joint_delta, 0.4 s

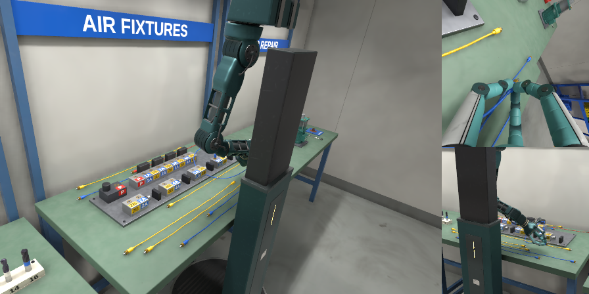R joints 105 -23 103 46 -65 15, 99 -313 75, -2 -82 -58, -88 -26 40, 4, tips 0 -13 152, 3 2 147, -12 7 152. Torso joints 832. Base. Camera -463 875 730, 50 -76 -41, -80 -59 12

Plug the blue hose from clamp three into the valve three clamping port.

R339553570404484882496t500507497i500500500m509495496 B500500500
